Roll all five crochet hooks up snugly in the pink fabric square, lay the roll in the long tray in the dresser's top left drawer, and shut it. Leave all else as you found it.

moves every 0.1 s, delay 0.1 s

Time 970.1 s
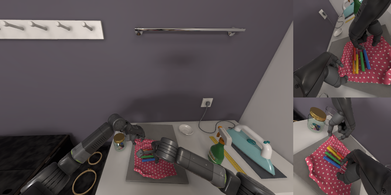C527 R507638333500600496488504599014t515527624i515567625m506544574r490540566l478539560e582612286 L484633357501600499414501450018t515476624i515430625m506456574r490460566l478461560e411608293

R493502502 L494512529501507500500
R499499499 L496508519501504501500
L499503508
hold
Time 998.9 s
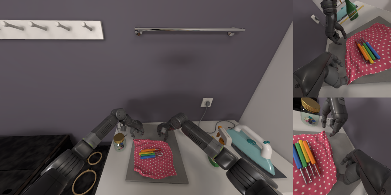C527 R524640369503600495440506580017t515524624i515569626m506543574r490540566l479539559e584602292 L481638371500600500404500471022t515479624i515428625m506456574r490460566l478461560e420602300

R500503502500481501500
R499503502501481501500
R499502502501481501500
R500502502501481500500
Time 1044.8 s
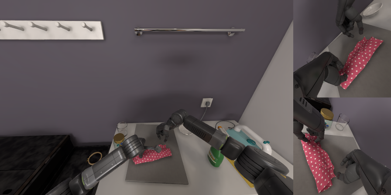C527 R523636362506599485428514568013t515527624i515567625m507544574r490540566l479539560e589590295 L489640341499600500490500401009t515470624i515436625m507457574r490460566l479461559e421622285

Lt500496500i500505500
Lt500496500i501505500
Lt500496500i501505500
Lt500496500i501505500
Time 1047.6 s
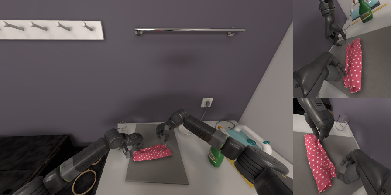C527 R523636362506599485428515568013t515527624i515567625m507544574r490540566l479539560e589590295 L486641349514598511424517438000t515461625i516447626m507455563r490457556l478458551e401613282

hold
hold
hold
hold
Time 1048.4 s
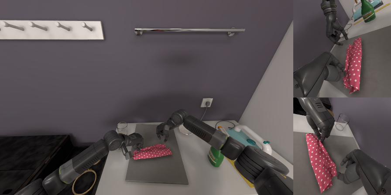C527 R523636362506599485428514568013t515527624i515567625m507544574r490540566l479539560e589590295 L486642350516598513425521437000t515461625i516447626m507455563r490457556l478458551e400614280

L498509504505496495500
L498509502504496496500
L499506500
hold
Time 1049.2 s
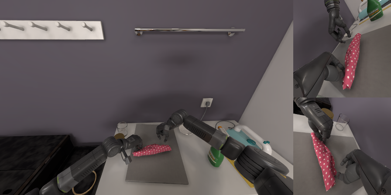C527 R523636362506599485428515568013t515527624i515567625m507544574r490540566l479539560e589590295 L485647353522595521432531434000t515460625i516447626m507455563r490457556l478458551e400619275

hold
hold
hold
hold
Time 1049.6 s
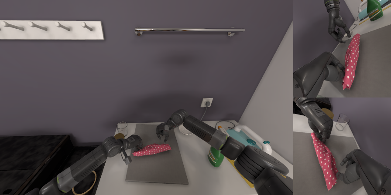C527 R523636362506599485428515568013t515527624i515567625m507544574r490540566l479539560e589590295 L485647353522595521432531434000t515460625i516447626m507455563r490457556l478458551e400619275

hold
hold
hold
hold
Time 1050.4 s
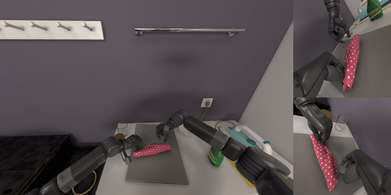C527 R521635361504599488430511570013t515527624i515567625m507544574r490540566l479539560e590590295 L485647353522595521432531434000t515460625i516447626m507455563r490457556l478458551e400619275

R486492490508513504500
R483494489506515503500
R481497488503517503500
R481499489501517503500 L500499500
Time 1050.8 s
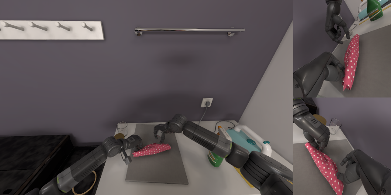C527 R516633359498600497443502582013t515527624i515567625m507544574r490540566l479539560e592593292 L485647353522595521432531434000t515460625i516447626m507455563r490457556l478458551e400619276

R481500489500517502500
R481501488499517502500
R483500489499517502500
R487499491500513502500
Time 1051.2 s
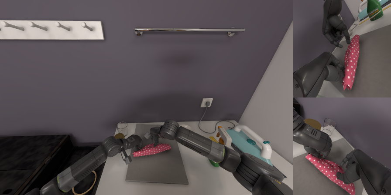C527 R506633353493600498469500595013t515527624i515567625m507544574r490540566l479539560e588597293 L485647353522595521432531434000t515460625i516447626m507455563r490457556l478458551e400619276

R491499494500508501500e492501504
R496500497500504500500
R499499499
hold
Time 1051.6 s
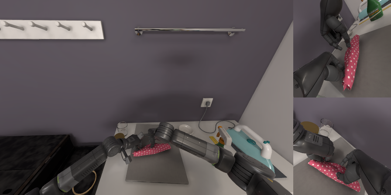C527 R503633352491600499479499598013t515527624i515567625m507544574r490540566l479539560e584598294 L485647353522595521432531434000t515460625i516447626m507455563r490457556l478458551e400619276

hold
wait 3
R501500499
hold
hold
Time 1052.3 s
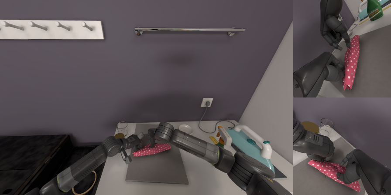C527 R503633352492600499479499598013t515527624i515567625m507544574r490540566l479539560e584598294 L485647353522595521432531434000t515460625i516447626m507455563r490457556l478458551e400619276

hold
Rt500499501i500502501m500500501
Rt500491502i500512502m499501511r500500503l500500501
Rt500478502i500523502m498509532r499501525l501497513
Rt500468499i502531499m497537546r497526551l499509537
Rt500471497i505525497m497559537r497554549l494542546
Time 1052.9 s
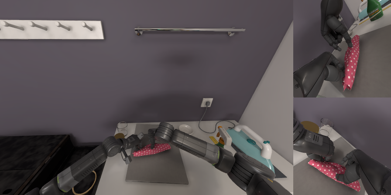C527 R503633352492600499479499598030t515517626i515580627m506544589r490539574l479537564e584598294 L485647353522595521432531434000t515460625i516447626m507455563r490457556l478458551e400619276

Ri506515497m500551517r498562526l492562527
Rm501525501r500534506l495550505
Rm501509499r501515498l499525494
Rr500508499
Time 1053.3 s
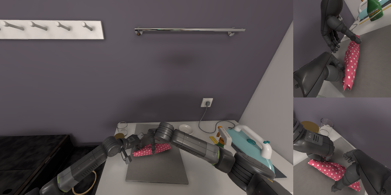C527 R503633352492600499479499598096t515489623i521605625m504603626r487599623l472594607e584598294 L485647353522595521432531434000t515460625i516447626m507455563r490457556l478458551e400619276

Rl500506497
hold
R500502499t500509501i500495501m500495500r500493500l500498501
R499508499i500489501m500489500r500488500l500492504
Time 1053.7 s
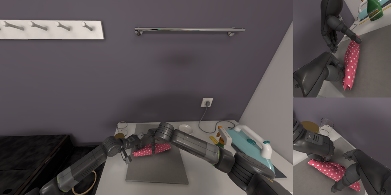C527 R503633352492600499479499598096t515488623i521606624m504606626r487607622l472604602e584598294 L485647353522595521432531434000t515460625i516447626m507455563r490457556l478458551e400619276

R498513499499500499500t500508501i500493501m500489500r500489500
R498515499t500505500i500495500m500496500r500496500l500495503
R499514499t500502500i500499500r500498500l500499500
R500513499t500506501i500497500m500499500l501498501
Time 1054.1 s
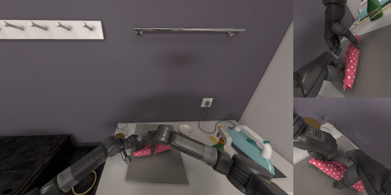C527 R502638352493600498479500598082t515498624i521596626m504595626r487595622l472597606e582600294 L485647353522595521432531434000t515460625i516447626m507455563r490457556l478458551e400619276

R500511499t500501500i500499500
R500510499t500504500m500499500
R500510499500500499500t500508500i500497500m500499500
R500510499t500498500i500499500m500499500
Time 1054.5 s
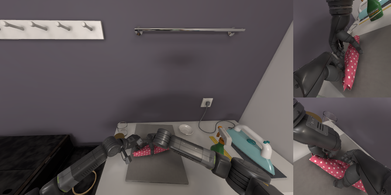C527 R502644352493600498479500598077t515502625i521594626m504595626r487594622l473594607e582602293 L485647353522595521432531434000t515460625i516447626m507455563r490457556l478458551e400619276

R500508499
Ri500501500m500499500
hold
hold
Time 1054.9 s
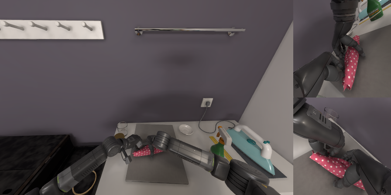C527 R502647351493600498479501598077t515501625i521593626m504594626r487594622l473594607e581604292 L485647353522595521432531434000t515460625i516447626m507455563r490457556l478458551e400619276

hold
hold
R501498500
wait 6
R500500499501501500500t500504500i500495500m500495500r500495500l500495502
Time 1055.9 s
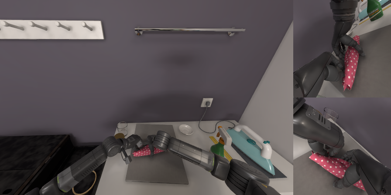C527 R502647352493600498479501598078t515500625i521593626m504594626r487594622l473594607e581604292 L485647353522595521432531434000t515460625i516447626m507455563r490457556l478458551e400619276

R500501498502501500500t500510500i500490500m500489500r500489500l500490502
R500501498502500500500t500504500i500501500m500498500r500494500l500496501
R501500498502500500500t500504500i500499500m500499500r500495500l500497500
Rt500500499i500498500m500497500l500499500
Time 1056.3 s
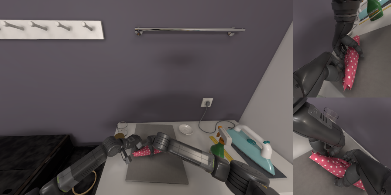C527 R502648352493600500480498598066t515507625i521589626m504587626r487586622l473587609e582604292 L485647353522595521432531434000t515460625i516447626m507455563r490457556l478458551e400619276

R501500498501500499500t500503500i500497500r500497500
Rt500504500i500496500m500496500l500499500
R500499498t500502500i500500499m500500499r500497500l500497500
Rt500507500i500497500m500498500r500497500l500496500
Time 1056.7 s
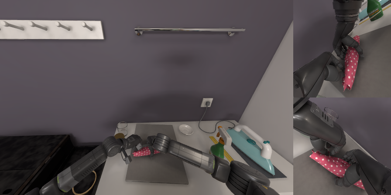C527 R503648351494600501480497598059t515510625i521585626m504583626r487583622l473585609e582605291 L485647353522595521432531434000t515460625i516447626m507455563r490457556l478458551e400619276

Rt500501500m500499500r500501500l500501500
Rt500503500i500497500m500498500r500497500l500498500
Rt500498500i500499500m499500500r500502500l500502500
hold
Rr500502500
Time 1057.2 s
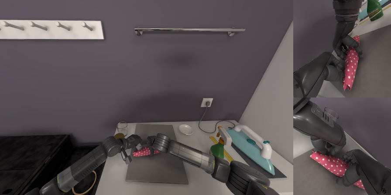C527 R502648351494600501480498598054t515513625i521582625m504582625r487581622l473583609e582605291 L485647353522595521432531434000t515460625i516447626m507455563r490457556l478458551e400619276

hold
Rm501500500
R501500499
R501501499499500500500
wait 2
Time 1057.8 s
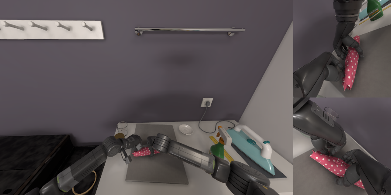C527 R503648351494600501480498598055t515512625i521582626m504582625r487583622l473585609e582605291 L485647353522595521432531434000t515460625i516447626m507455563r490457556l478458551e400619276

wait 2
Rm499500500
R501500499
hold
Rt499499500m500501500
hold
Rt500502500i500499500m501500500l500499500
Rt501511500i501496500m500497501r499495500l499494501
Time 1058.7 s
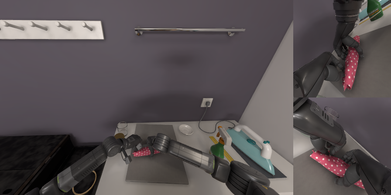C527 R503648351494600500480499598056t515512625i521582626m504582625r487583622l473585609e582605291 L485647353522595521432531434000t515460625i516447626m507455563r490457556l478458551e400619276

hold
Rt501508500i500496500r499495500l499494501
Rt500504500i500496501r500496500l499495500
Rr500496500
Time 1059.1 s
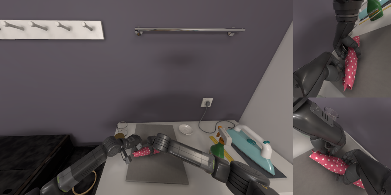C527 R503648351494600501480498598044t516521625i522578626m504581626r486578622l471579610e582605291 L485647353522595521432531434000t515460625i516447626m507455563r490457556l478458551e400619276

Ri500496500r500496500l500497500
Ri499494500r501496500l501497500
Rt500502500r501496500
Rt501504499i500495499r501496500
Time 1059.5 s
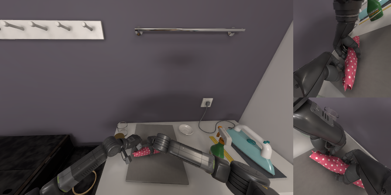C527 R503648351494600501480498598039t516522625i521572626m504580626r487572622l471573610e582605291 L485647353522595521432531434000t515460625i516447626m507455563r490457556l478458551e400619276

Rt501506499i500494499r500496500
Ri500496499r500496500
Rr500496500
hold
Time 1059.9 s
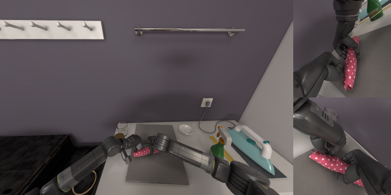C527 R503648351494600501480498598033t516525624i521567625m504580626r487568622l472572610e582605291 L485647353522595521432531434000t515460625i516447626m507455563r490457556l478458551e400619276

hold
hold
hold
hold
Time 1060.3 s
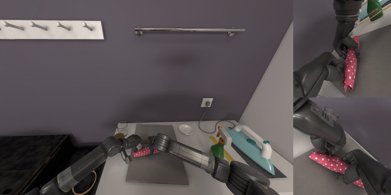C527 R503648351494600501480498598033t516525624i521567625m504580626r487567622l472572610e582605291 L485647353522595521432531434000t515460625i516447626m507455563r490457556l478458551e400619276

hold
R500499498
hold
R500499499
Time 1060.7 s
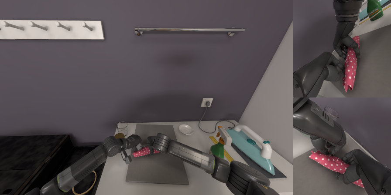C527 R503648351495600501480498598033t517525624i521567625m504580626r487567622l472572610e582605291 L485647353522595521432531434000t515460625i516447626m507455563r490457556l478458551e400619276

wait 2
Rt501505500i500497500m500495499r500496499l500496500
Rm500497501
Rr500496500
Rm500499501r500496500l501498500
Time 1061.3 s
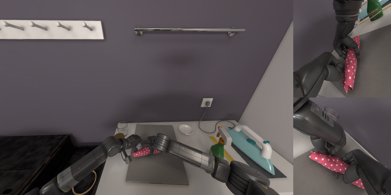C527 R503648351494600500480498598031t517525625i521567626m504576626r487565622l471569610e582605291 L485647353522595521432531434000t515460625i516447626m507455563r490457556l478458551e400619276

hold
hold
hold
hold
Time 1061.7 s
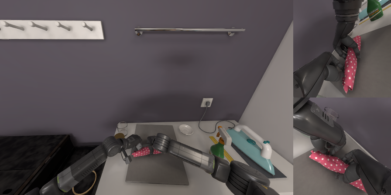C527 R503648351494600501480498598031t517524625i521566626m504575627r487564622l472567610e582605291 L485647353522595521432531434000t515460625i516447626m507455563r490457556l478458551e400618276

hold
hold
hold
hold
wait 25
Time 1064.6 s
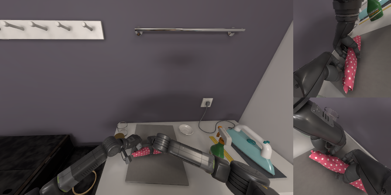C527 R503648351494600501479498598031t517524625i521566626m504575627r487564622l472567610e582605291 L485647353522595521432531434000t515460625i516447626m507455563r490457556l478458551e400618276

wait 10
L500499499501501501500i503516494
L500499500502501502500t501490496i501510496m500500502r500501502l500501501
R501499499 L500500502503502502500t500500499i499499499m500501506r500502506l501501503
L500500503503502502500t500506499i498492499m499501510r500501506l501502505
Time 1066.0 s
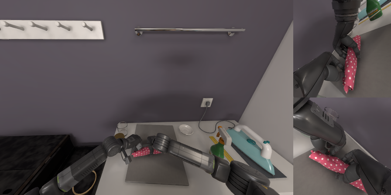C527 R503648351494600501479498598031t517524625i521566626m504575627r487564622l472567610e582605291 L485647353521595522431531435000t515461625i518447626m507455563r490457556l478458551e400618276

L498500506503502502500t500508500i499491500r500501504
Rm500499500 L498499507503502502500t500508500m500500505r500500502
Rm500498500 L497499508503502502500t500504500i500497500m500500502r500500502l500500502
L497497509502502503500r500500502
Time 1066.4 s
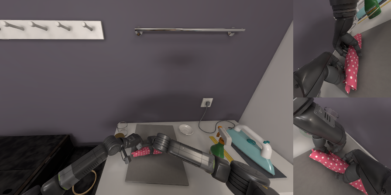C527 R503648351494600500480498598031t517525625i521566626m504575627r487563622l472567610e582605291 L485647356519595526428531439005t515467624i516439625m506456573r490459562l479461556e400617277

R500499499m500498500 L498489510499503504500r500500502l500500502
Rt500505499m500498500 L499479510496505506500t500500501l500500502
R500498499 L498470507495505508500r500501501
L497466504494505508500t500499500r500501501l501500501
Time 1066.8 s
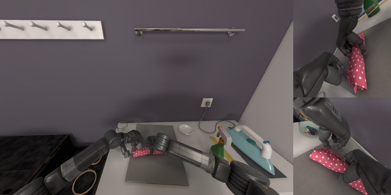C527 R503648351494600500480498598029t517525625i521566626m504572627r487563622l472567610e582605291 L483643360514596524423526442006t515469624i516438625m506456574r490459565l478461558e401613283

L497467502494504508500i500500501l501500501
R500498499 L497472501495503507500
L498484500497502504500
R500497499 L500494499
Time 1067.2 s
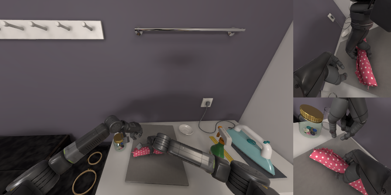C527 R503648351494600500480499598029t517525625i521566626m504572627r487563622l472567610e582605291 L482631362505599516418514445006t515468624i516438626m506456574r490460566l479461559e403603291

R500497499
R501497499
R501497499
R500496499
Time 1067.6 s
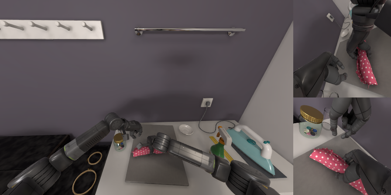C527 R503647351494600500480499598028t517525625i521566626m504572627r487563622l472567610e582604291 L481629362503599514417511446006t515468624i516438626m506456574r490460566l479461559e403602292

R500496499
R500496499
R501495499
R501495499e501494503
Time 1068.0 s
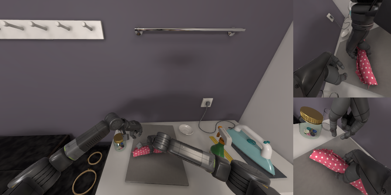C527 R503646351494600500480498598028t517525625i521566626m504572627r487562622l472567610e582604291 L481629362504599514417511446006t515468624i516438626m506456574r490460566l479461559e403602292

R500495499e501494503
R500494500e500497502
R500494499
R501493499
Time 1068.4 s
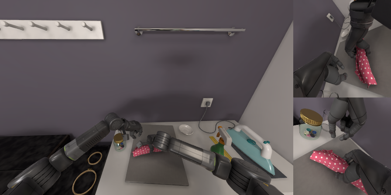C527 R503644351494600500480498598028t517526625i521566626m504572627r487562622l472567610e582602292 L481629362504599514417511446006t515468624i516438626m506456574r490460566l479461559e403602292

R501492499
R501492499
R500491499
R500492499
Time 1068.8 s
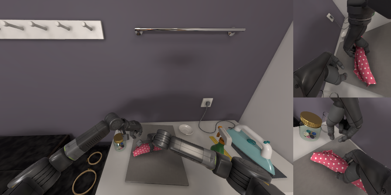C527 R503642351494600500480498598027t517526625i521566626m504572627r487562622l472567610e582601293 L481629362504599514417511446006t515468624i516438626m506456574r490460566l479461559e403602292

R500494499
hold
hold
hold
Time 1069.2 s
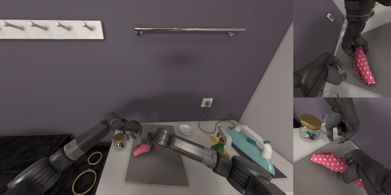C527 R503640351494600500480499598027t517527625i521566626m504572627r487562622l472567610e582601293 L481629362504599514417511446006t515468624i516438626m506456574r490460566l479461559e403602292

hold
hold
L501499500
hold
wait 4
